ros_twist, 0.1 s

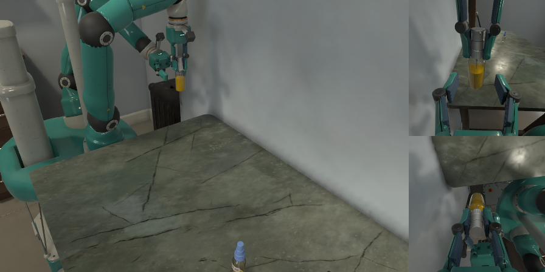R 329 -272 216, 0 0 -100, -100 9 0, 21. L 328 -233 172, 0 -98 -20, -100 -1 0, 64. Camera -212 -1211 595, 48 70 -52, 82 -57 0

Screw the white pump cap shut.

right_twist: {linear: {x: -0.007, y: -0.140, z: -0.005}, angular: {x: 0.00, y: 0.00, z: 0.00}}
right_gripper: {position: 0.013}
left_twist: {linear: {x: 0.002, y: 0.106, z: 0.022}, angular: {x: 0.00, y: 0.00, z: 0.00}}
left_gripper: {position: 0.064}
